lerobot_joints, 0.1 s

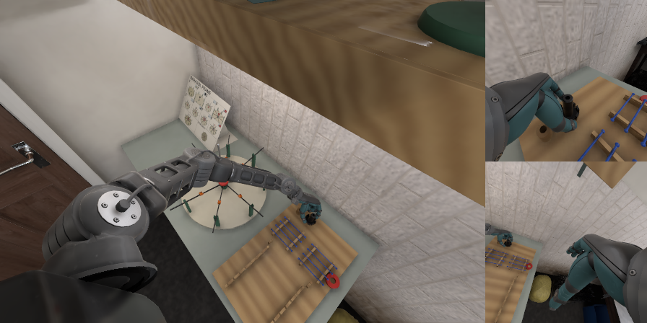R joints 111 36 -80 135 -99 99 -83, 361 -49 1301, 0 0 -100, 100 0 0, 96, tips 15 -12 123, 21 106 124, 4 106 125, -13 107 122. L joints 38 45 -65 65 -76 23 171, 595 264 833, -5 -50 -87, -99 11 -1, 27, tips 15 -16 125, 15 -73 126, 6 -44 65, -10 -41 57. Torso joints 482. Base. Camera 190 70 1641, 25 58 -78, 92 -40 0
{"right_j1.pos": 111.3, "right_j2.pos": 35.7, "right_j3.pos": -80.2, "right_j4.pos": 134.9, "right_j5.pos": -98.7, "right_j6.pos": 99.2, "right_j7.pos": -82.6, "right_grip.pos": 100, "right_thumb_x.pos": 15.0, "right_thumb_y.pos": -12.1, "right_thumb_z.pos": 123.1, "right_index_x.pos": 21.1, "right_index_y.pos": 105.7, "right_index_z.pos": 124.2, "right_middle_x.pos": 4.0, "right_middle_y.pos": 106.3, "right_middle_z.pos": 125.3, "right_ring_x.pos": -12.5, "right_ring_y.pos": 106.7, "right_ring_z.pos": 121.6, "left_j1.pos": 37.8, "left_j2.pos": 45.1, "left_j3.pos": -65.0, "left_j4.pos": 65.4, "left_j5.pos": -76.5, "left_j6.pos": 23.3, "left_j7.pos": 170.8, "left_grip.pos": 28, "left_thumb_x.pos": 15.4, "left_thumb_y.pos": -16.3, "left_thumb_z.pos": 124.7, "left_index_x.pos": 15.1, "left_index_y.pos": -73.4, "left_index_z.pos": 125.6, "left_middle_x.pos": 6.3, "left_middle_y.pos": -43.9, "left_middle_z.pos": 65.1, "left_ring_x.pos": -10.0, "left_ring_y.pos": -41.0, "left_ring_z.pos": 57.5, "t1.pos": 482.2, "forward.pos": 0.0, "left.pos": 0.0, "turn_left.pos": 0.0}

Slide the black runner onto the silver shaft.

{"right_j1.pos": 111.3, "right_j2.pos": 35.7, "right_j3.pos": -80.3, "right_j4.pos": 135.0, "right_j5.pos": -98.8, "right_j6.pos": 99.2, "right_j7.pos": -82.5, "right_grip.pos": 100, "right_thumb_x.pos": 14.9, "right_thumb_y.pos": -12.0, "right_thumb_z.pos": 123.1, "right_index_x.pos": 21.1, "right_index_y.pos": 105.6, "right_index_z.pos": 124.3, "right_middle_x.pos": 3.9, "right_middle_y.pos": 106.3, "right_middle_z.pos": 125.3, "right_ring_x.pos": -12.6, "right_ring_y.pos": 106.7, "right_ring_z.pos": 121.6, "left_j1.pos": 44.8, "left_j2.pos": 55.9, "left_j3.pos": -76.9, "left_j4.pos": 76.0, "left_j5.pos": -68.4, "left_j6.pos": 19.4, "left_j7.pos": 172.4, "left_grip.pos": 13, "left_thumb_x.pos": 16.3, "left_thumb_y.pos": -24.3, "left_thumb_z.pos": 124.3, "left_index_x.pos": 16.1, "left_index_y.pos": -65.3, "left_index_z.pos": 124.5, "left_middle_x.pos": 6.3, "left_middle_y.pos": -44.9, "left_middle_z.pos": 64.6, "left_ring_x.pos": -10.0, "left_ring_y.pos": -42.1, "left_ring_z.pos": 57.6, "t1.pos": 483.2, "forward.pos": 0.0, "left.pos": 0.0, "turn_left.pos": 0.0}
